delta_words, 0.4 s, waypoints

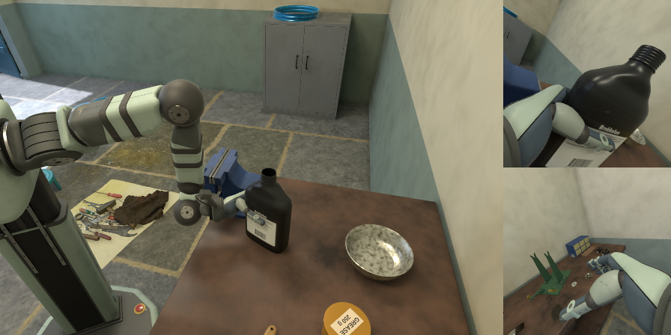R -521 260 101, 90 44 3, 3 1 -100, 81, tips 13 -10 103, 18 89 104, 3 90 105, -11 90 102. L 31 545 548, 89 9 -46, -46 0 -89, 53, tips 14 9 104, 19 -57 107, 3 -58 104, -12 -57 103. Camera 644, -1 60 80, 100 2 0

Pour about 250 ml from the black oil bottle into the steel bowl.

R right 0 tipaway 0 L right 12 up 24 near 13 tipnear 1 cw 6 tipleft 1 close 15t499486503i499515496m501514493r502513495
